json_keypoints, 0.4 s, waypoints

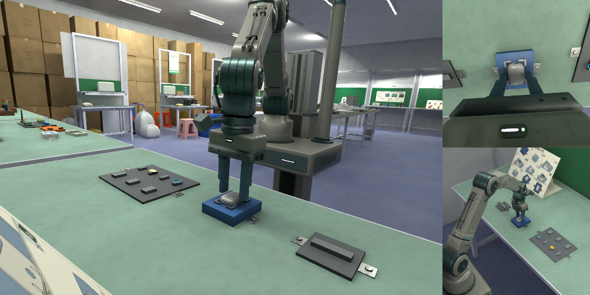R 593 237 48, 1 -1 -100, 3 -100 1, 43. Camera 954 540 240, -71 -67 -22, -69 72 3
{"arm": {"points": [592.0, 237.9, 167.7, 592.1, 268.0, 47.4, 594.0, 205.5, 48.0]}}

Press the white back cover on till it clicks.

{"arm": {"points": [592.4, 238.0, 172.9, 592.6, 246.8, 52.8, 593.2, 226.8, 53.0]}}
